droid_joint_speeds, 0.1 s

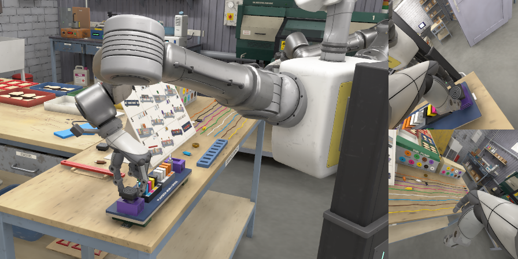R joints 95 99 -100 139 58 -62 83, 543 -372 198, 0 0 -100, 98 -21 0, 43, tips 12 10 134, 17 92 135, 7 47 80, -11 44 71. L joints 75 117 -93 133 127 -86 -125, 255 485 92, 0 0 -100, 84 55 0, 22, tips 14 -23 134, 17 -73 135, 7 -49 68, -11 -47 60. Torso joints 688. Base. Camera -518 950 551, 72 -62 -31, -64 -77 5

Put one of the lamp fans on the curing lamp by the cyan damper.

[0.00, 0.00, 0.00, 0.00, 0.00, 0.00, 0.00, 0.58, 0.000, 0.000, 0.000, 0.000, 0.000, 0.000, 0.000, 0.000, 0.000, 0.000, 0.000, 0.000, -0.02, -0.02, -0.01, 0.00, 0.00, 0.04, 0.09, 0.94, 0.000, 0.000, 0.000, 0.000, 0.000, 0.000, 0.000, 0.000, 0.000, 0.000, 0.000, 0.000, 0.000, 0.000, 0.000, 0.00]
